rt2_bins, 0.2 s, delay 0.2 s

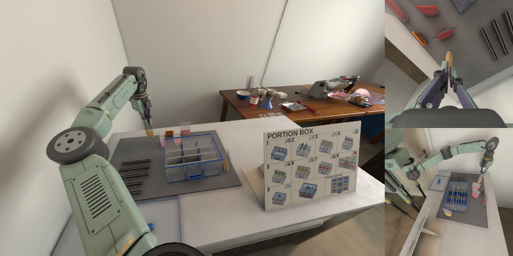R 860 7 150, 0 0 -100, -66 75 0, 2. Base. Camera 238 -29 542, 75 -27 -60, -34 -94 0

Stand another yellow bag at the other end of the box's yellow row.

0 98 116 144 128 128 154 251 128 128 128
